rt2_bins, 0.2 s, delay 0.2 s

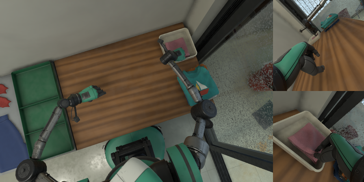R 595 -450 44, 8 -1 -100, 17 -99 2, 0, tips 15 35 125, 17 51 125, 7 45 64, -10 42 57, -22 41 53. L 498 61 94, 9 -40 -91, -5 91 -41, 21, tips 15 -21 125, 15 -72 125, 6 -43 75, -10 -40 66, -22 -39 60. Base. Camera 284 -84 1164, 16 -6 -99, -32 -95 0

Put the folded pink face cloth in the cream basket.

0 128 127 126 141 130 127 255 128 129 128 128 128 128 128 128 128 128 128 128 128 128 128 128 128 128 128 128 128 197 128 128 128 128 128 128 128 128 128 128 128 128 128 128 128 128 128 128
